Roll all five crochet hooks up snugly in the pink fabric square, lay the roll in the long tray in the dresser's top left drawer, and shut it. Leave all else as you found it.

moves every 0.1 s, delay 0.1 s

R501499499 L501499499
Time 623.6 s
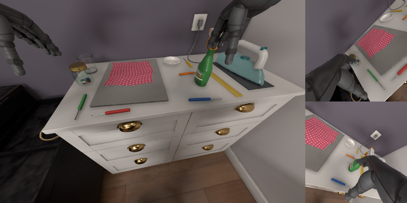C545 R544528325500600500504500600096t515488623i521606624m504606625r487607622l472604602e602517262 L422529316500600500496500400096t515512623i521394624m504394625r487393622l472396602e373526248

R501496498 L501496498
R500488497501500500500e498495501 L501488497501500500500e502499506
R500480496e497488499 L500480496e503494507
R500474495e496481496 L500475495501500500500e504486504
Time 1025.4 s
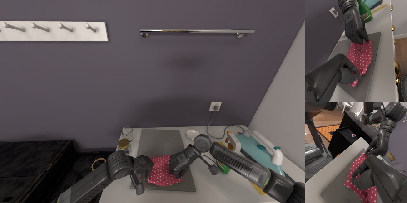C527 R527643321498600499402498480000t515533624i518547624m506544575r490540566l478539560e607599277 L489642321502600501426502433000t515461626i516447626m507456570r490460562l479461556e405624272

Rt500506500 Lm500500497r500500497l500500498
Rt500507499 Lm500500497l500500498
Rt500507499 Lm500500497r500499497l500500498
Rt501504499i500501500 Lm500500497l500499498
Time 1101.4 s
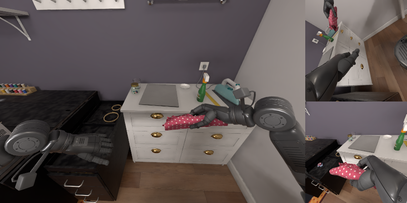C533 R536577324430572497495500600024t517528625i521566626m504568626r487561622l472567610e613598261 L439607305495599516405500470000t564404580i523419606m505413614r487421606l467430592e362575241

Lm500502498l497503501
Ll498502501
Ll499504499
Ll500504499
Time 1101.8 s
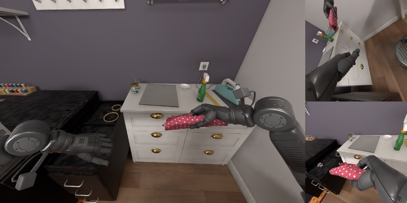C533 R536577324430572497495500600024t517528625i521566626m504568626r487561622l472567610e613598261 L439607305495599516405500470000t564404579i523419605m505416611r487422606l466433592e362575241

Ll500504499
Ll500504498
Ll500504498
Ll500504498
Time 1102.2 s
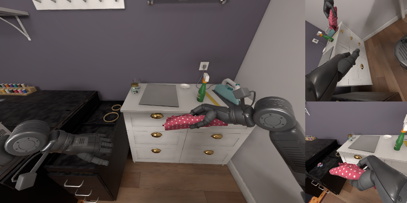C533 R536577324430572497495500600024t517528625i521566626m504568626r487561622l472567610e613598261 L439607305495599516405500470000t564404579i523419605m505416611r487422606l466438590e362575241

Ll501503498
Ll501503498
Ll501503498
Ll501503498
Ll501503498
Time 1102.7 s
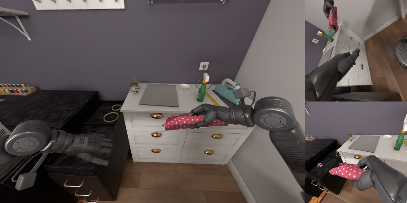C533 R536577324430572497495500600024t517528625i521566626m504568626r487561622l472567610e613598261 L439607305495599516405500470000t564404579i523419605m505416611r487422606l467443587e362575241

L500499500l501503498
L499500504502500501500l501503498
L499503512505501501500l501503498
L498506521507502502500l501502498
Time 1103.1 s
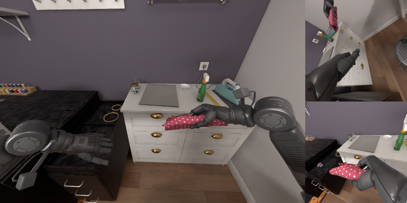C533 R536577324430572497495500600024t517528625i521566626m504568626r487561622l472567610e613598261 L438607306494598517405500470000t564404579i523419605m505416611r487422606l468447584e362575241

L496510529510502503500l501502498
L495513537512503505500l501502498
L496517543514504507500l501502497
L497520548516504509500l501502497
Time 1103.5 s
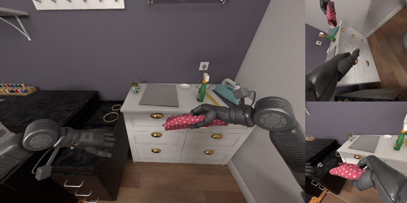C533 R536577324430572497495500600024t517528625i521566626m504568626r487561622l472567610e613598261 L437611316492595529404500472000t564404579i523419605m505416611r487422606l470449582e365582246

L498524552517505512500l501502497e522533523
L501528554518507515500l501502497e528536526
L505530554518508518500l501502497e532535527
L510531553517509522500l501502497e536532528
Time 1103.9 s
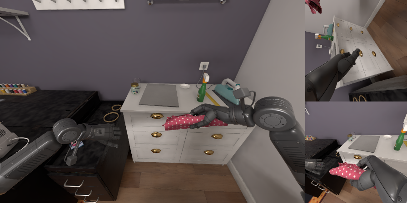C533 R536577324430572497495500600024t517528625i521566626m504568626r487561622l472567610e613598261 L435622342479582553403489480000t564404579i523419605m505416611r487422606l471452578e374596256

L517532550517511525500l501502497e541531528
L525530546516513527500l501502497e546529527
L532526541515514529500l501501497e549525526
L539520537515515531500l500501497e551521524
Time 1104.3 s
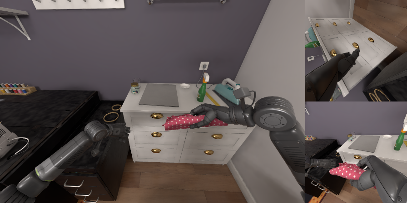C533 R536577324430572497495500600024t517528625i521566626m504568626r487561622l472567610e613597261 L441635364465557574409459489000t564404579i523419605m505416611r487422606l472455574e391609268

L545515532515517533500l500501497e553518522
L551509526514518533500l500501497e553513519
L554502520514518533500l501501497e552509516
L556496516513517532500l501501497e550506513
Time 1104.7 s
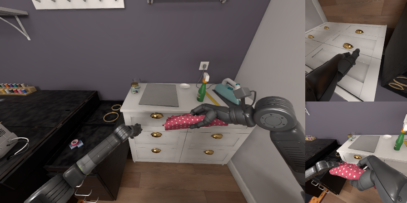C533 R536577323430572497495500600024t517528625i521566626m504568626r487561622l472567610e613597261 L460641379466523591436423495000t564404579i523419605m505416611r487422606l473456570e413616277

L555492511512516530500l500501497e547503510
L553489507512515527500l500501497e542500507
L548487503511513523500l500501497e536498505
L541488500509510520500l501500497e530498504
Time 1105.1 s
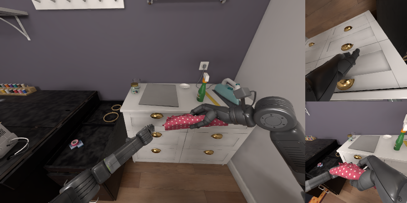C533 R536577323430572497495500600024t517528625i521566626m504568626r487561622l472567610e612597261 L484637385485493599474404490000t564404579i523419605m505416611r487422606l473457566e433618282

L533489499507508516500l501500497e524498503
L524491499505506511500l500501498e517498501
L515493498504504507500l500501499e511498501
L506496498502502503500l500501499e505499500
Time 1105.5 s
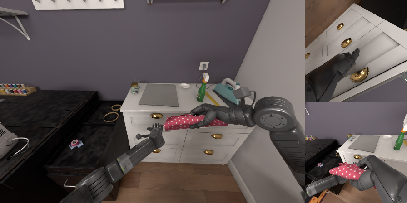C533 R536577323430572497495500600024t517528625i521566626m504568626r487561622l472567610e612597261 L500633386501481598497402481000t564404579i523419605m505416611r487422606l474458562e444617283

L501498499l501501499
Ll501501499
Ll500501499
Ll500501498
hold
L498499499
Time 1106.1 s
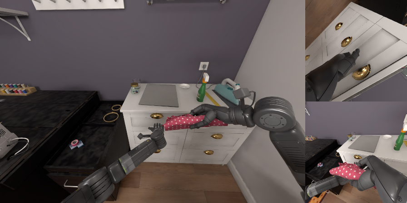C533 R536578324430572497495500600024t517528625i521566626m504568626r487561622l472567610e612598261 L502632386504479598499402479000t564404579i523419605m505416611r487422606l475460560e445617283

L497498499l501501499
Ll501501499
Ll500501498
Ll500501498
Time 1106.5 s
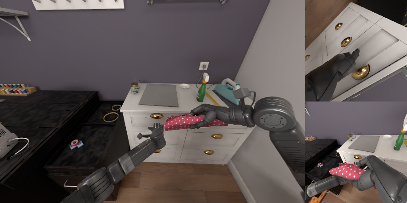C533 R536578324430572497495500600024t517528625i521566626m504568626r487561622l472567610e612598261 L501632386504479598499402479000t564404579i523419605m505416611r487422606l476461558e445617283

hold
L499499502l500501498
L499498512
L498497520l501501498
L498497521
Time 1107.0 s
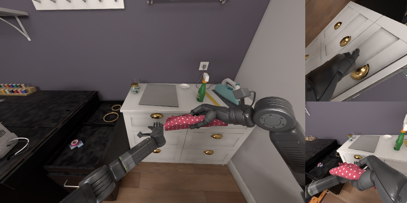C533 R536577324430572497495500600024t517528625i521566626m504568626r487561622l472567610e612598261 L501632389504479598499402479000t564404579i523419605m505416611r487422606l476462555e446616284

L499498516
L499498507
hold
hold
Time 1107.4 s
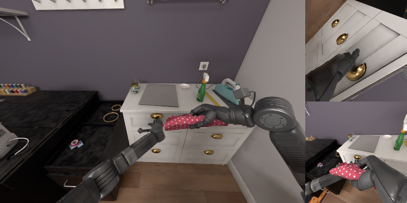C533 R536578323430572497495500600024t517528625i521566626m504568626r487561622l472567610e612598261 L501632395504479598499402479000t564404579i523419605m505416611r487422606l477463554e449612287

hold
L499499500
L499498502
L499498503e501493506
L499498504500500501500e501491507
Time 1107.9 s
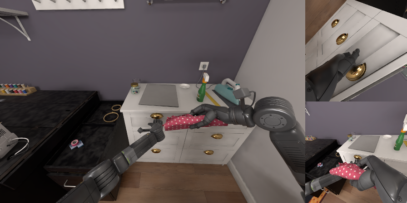C533 R536577323430572497495500600024t517528625i521566626m504568626r487561622l472567610e612598261 L501631396504479598499402479000t564404579i523419605m505416611r487422606l477463554e449611288

L499499504e502492506
L500499504e502493506
L499498504e502493505
L499498504e502493505
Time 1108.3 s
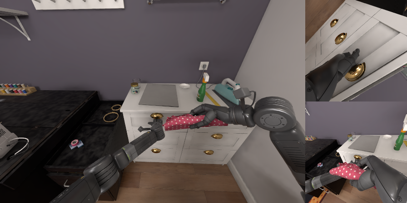C533 R536577323430572497495500600024t517528625i521566626m504568626r487561622l472567610e612597261 L501631398504479598500402479000t564404579i523419605m505416611r487422606l477463554e450608290

L500498504e503492505
L500499504e503492505
L499498504e503492504
L499499504e504493504
